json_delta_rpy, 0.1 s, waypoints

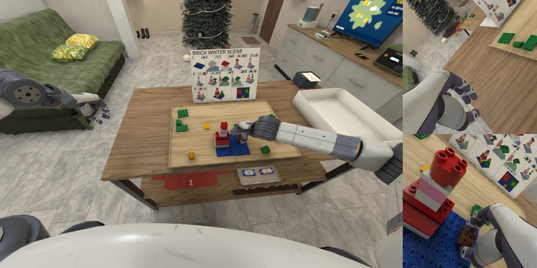R 539 -152 833, 1 0 -100, 99 17 1, 25, tips 15 26 124, 24 66 125, 7 66 125, -10 42 56, -22 42 51. L 467 430 992, 1 0 -100, -99 17 -1, 16, tips 15 -31 124, 24 -62 126, 6 -62 125, -10 -40 66, -22 -39 60. Base. Head 5 51. Camera 122 7 1365, 62 5 -78, 9 -100 0

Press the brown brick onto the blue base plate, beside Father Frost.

{"right": {"position": {"x": -0.1, "y": -1.1, "z": -22.0}, "rotation": {"roll": -0.1, "pitch": 0.7, "yaw": 0.8}, "grip": 0.11, "thumb": {"thumb_x": 5.2, "thumb_y": 42.1, "thumb_z": -19.7}, "index": {"index_x": -3.3, "index_y": -19.9, "index_z": -7.4}, "middle": {"middle_x": -1.3, "middle_y": -21.1, "middle_z": -9.4}, "ring": {"ring_x": 0.5, "ring_y": -1.2, "ring_z": 1.0}, "little": {"little_x": 0.4, "little_y": 0.0, "little_z": -0.1}}, "left": {"position": {"x": 1.8, "y": -0.2, "z": -1.4}, "rotation": {"roll": 0.0, "pitch": 0.2, "yaw": 0.0}, "thumb": {"thumb_x": 0.3, "thumb_y": -0.3, "thumb_z": 0.3}, "index": {"index_x": 0.0, "index_y": 0.1, "index_z": 0.0}, "middle": {"middle_x": 0.0, "middle_y": -0.8, "middle_z": 0.6}, "ring": {"ring_x": -0.1, "ring_y": 0.1, "ring_z": -0.2}, "little": {"little_x": 0.1, "little_y": -0.6, "little_z": -0.3}}, "base": {"forward": -0.1, "left": 0.1, "turn_left": 0.0}, "head": {"pan": 0.2, "tilt": 0.0}}
